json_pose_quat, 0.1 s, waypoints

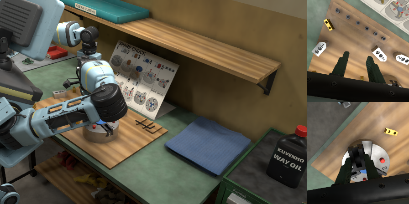R 414 -137 135, 0 -1 -100, 30 95 -1, 29. L 569 136 159, 0 0 -100, 47 -88 0, 41. Base. Camera -164 -1168 893, 58 64 -50, 78 -62 11
{"right": {"position": [0.414, -0.137, 0.135], "rotation": [0.001, 0.153, 0.988, -0.005], "gripper": 0.029}, "left": {"position": [0.569, 0.136, 0.159], "rotation": [0.001, -0.970, -0.244, 0.000], "gripper": 0.041}, "base": [0.000, 0.000, 0.000]}

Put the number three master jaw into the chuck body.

{"right": {"position": [0.385, -0.090, 0.133], "rotation": [0.002, 0.264, 0.965, -0.003], "gripper": 0.000}, "left": {"rotation": [-0.001, -0.970, -0.242, -0.002]}, "base": [0.000, -0.001, 0.000]}
